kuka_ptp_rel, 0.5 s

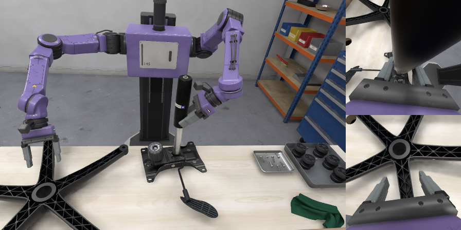R joints 105 60 59 76 92 48 -18, 666 -419 96, 52 14 -84, 26 -97 0, 81. L joints 136 9 13 77 55 -75 96, 588 80 235, -2 -71 -70, -100 3 0, 50. Torso joints 665. Camera 1212 -45 723, -79 11 -60, 8 99 8

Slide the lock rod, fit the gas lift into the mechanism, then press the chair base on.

R: PTP_REL {A1 -0.36, A2 -0.45, A3 0.12, A4 -0.66, A5 0.39, A6 0.01, A7 -0.33}
L: PTP_REL {A1 -2.06, A2 -0.17, A3 0.10, A4 -0.72, A5 -0.12, A6 1.00, A7 -1.34}
L: GRIP(40.3)
